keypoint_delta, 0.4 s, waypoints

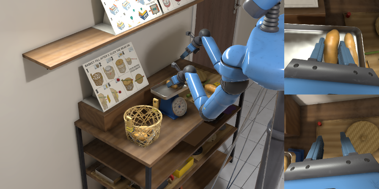R 286 1083 2233, -49 81 32, 55 0 84, 45. L 185 1161 1984, -40 71 58, 83 0 57, 38. Base. Camera 2140, 0 53 85, 100 0 0

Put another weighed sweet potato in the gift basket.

R500500500 L484447472483502488503502495 B500500500
